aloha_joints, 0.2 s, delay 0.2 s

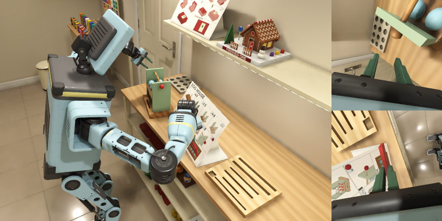R joints 92 60 -69 115 78 -92 -34, 471 -296 173, 21 2 -98, -98 7 -20, 7. L joints 120 80 -97 118 62 -64 -39, 522 426 250, 69 8 -72, -71 -7 -70, 38. Torso joints 478. Base. Camera -22 -1081 999, 33 74 -58, 92 -40 1
[2.086, 1.403, -1.690, 2.067, 1.075, -1.114, -0.680, 0.34, 1.613, 1.043, -1.210, 1.999, 1.366, -1.611, -0.589, 0.06, 0.478, 0.000, 0.000, 0.000]

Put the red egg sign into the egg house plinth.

[2.086, 1.402, -1.690, 2.067, 1.075, -1.114, -0.680, 0.34, 1.585, 1.053, -1.202, 2.061, 1.333, -1.558, -0.510, 0.00, 0.478, 0.000, 0.000, 0.000]
